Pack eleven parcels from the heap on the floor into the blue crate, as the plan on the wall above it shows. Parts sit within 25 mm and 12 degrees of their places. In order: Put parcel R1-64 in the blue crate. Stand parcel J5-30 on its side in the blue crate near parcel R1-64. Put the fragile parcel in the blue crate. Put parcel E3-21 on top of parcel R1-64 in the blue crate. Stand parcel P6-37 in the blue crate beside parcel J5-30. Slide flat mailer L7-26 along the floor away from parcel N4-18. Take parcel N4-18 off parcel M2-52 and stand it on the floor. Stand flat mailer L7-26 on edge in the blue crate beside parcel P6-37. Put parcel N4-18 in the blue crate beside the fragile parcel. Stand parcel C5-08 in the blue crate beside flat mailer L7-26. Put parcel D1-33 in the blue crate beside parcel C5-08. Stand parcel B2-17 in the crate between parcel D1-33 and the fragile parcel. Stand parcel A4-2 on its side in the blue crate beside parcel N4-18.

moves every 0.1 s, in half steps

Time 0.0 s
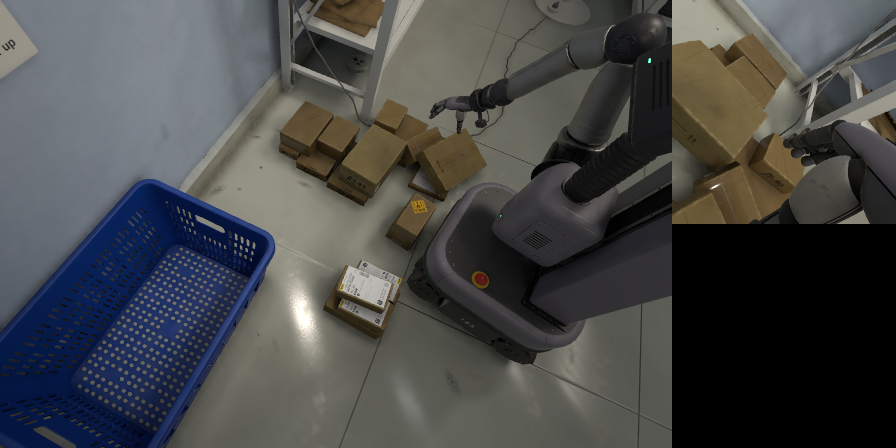C563 R610703442500600500419500559081t513490603i518589604m503590605r489590602e656597400

hold
Rt500499500i500502500
Rt500493497i500508496m500505498r500502499
Rt500486493i500514492m500512494r500508496
Rt499483489i500519487m500516489r500512493
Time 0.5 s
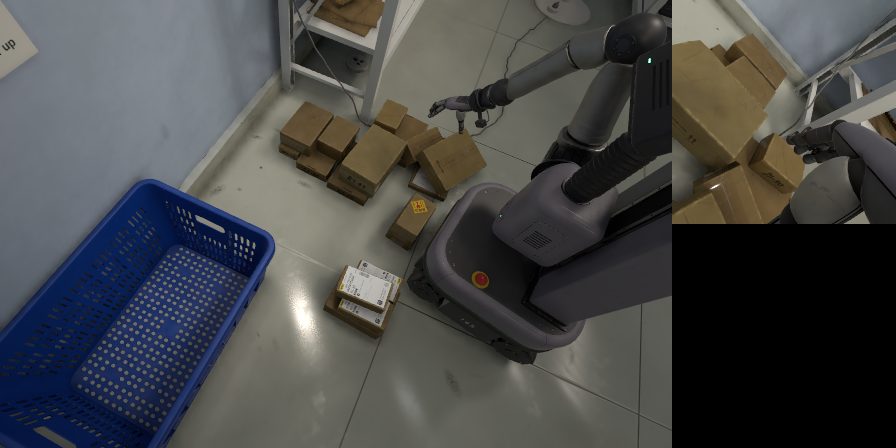C563 R610703442500600500419500559081t513480599i518597601m503597602r489595600e656597400

Rt500485488i500515489m500515488r500518487
Rt499492492i500509491m500511491r500513490
Rt501496495r500509493
hold
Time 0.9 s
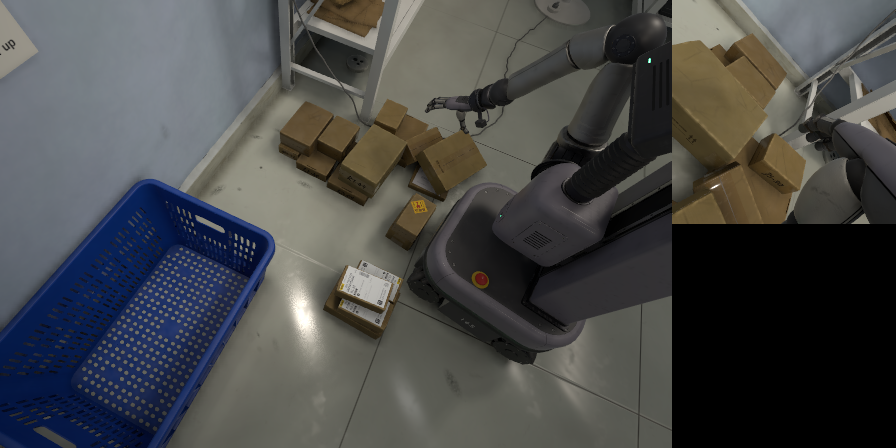C563 R610703442500600500419500559081t513469589i518609590m503611591r489611588e656597400

Rt501500500i500499501m500499501r500499500
R494510501496504501500t500504504i500496504m500495504r500494504
R487526505488508503500
R478546503479514507500t500504504i500495504m500495504r500496504
R475562500472520511500t500503502i500496503m500496503r500497503
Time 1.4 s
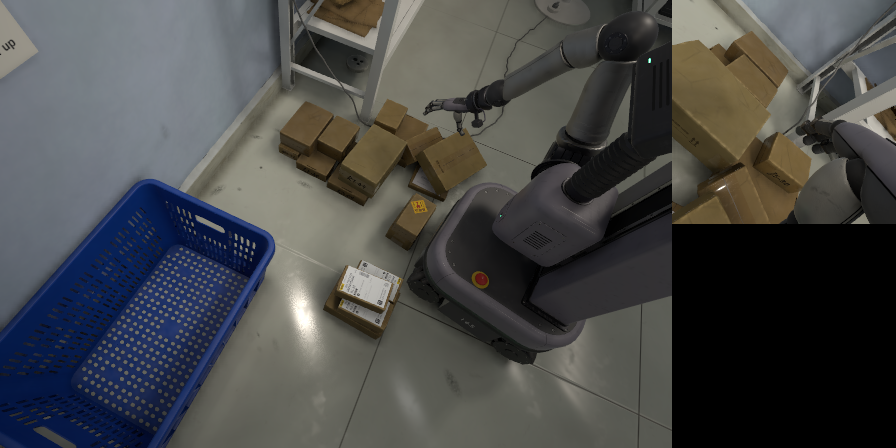C563 R608707443498600495422502562081t513472593i518605594m503606595r489605592e653599404

R474568494466526513500t500502502i500497502
R476568487465528515500t500502501
R479562483463530516500i500499501
R482556478465532515500t500502501i500497502m500498501
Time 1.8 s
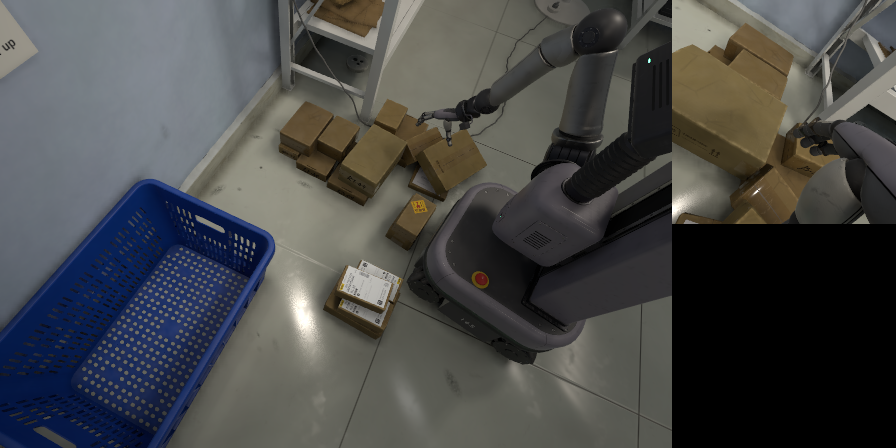C563 R604718441489596476431510572081t513475594i518603596m503603597r489603594e650606417

R483550473465534515500t500501501i500499500m500500501
R483546467465534515500t500501501i500498501m500499501
R485542465464534513500i500501499m500501500
R486540462466534513500
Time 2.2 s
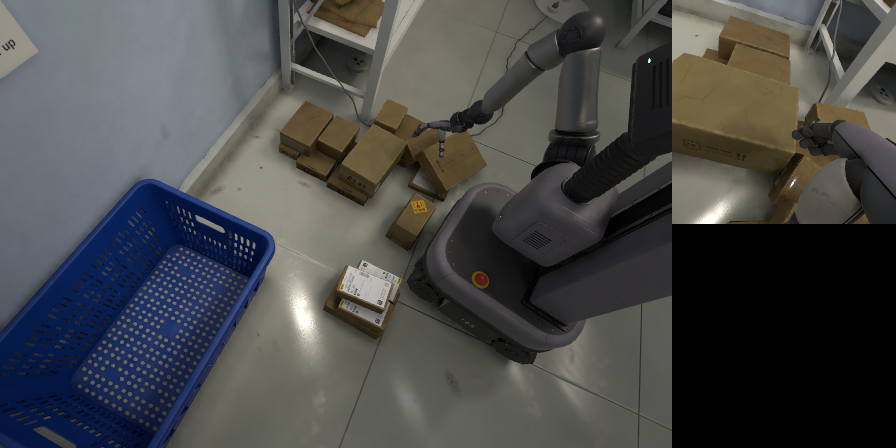C563 R601726435475588461445520581081t513477596i518601597m503602598r489603594e649613426

R489536464466534513500
R486532462466536513500
R487530464466536511500i500501500
R485528465468538510500
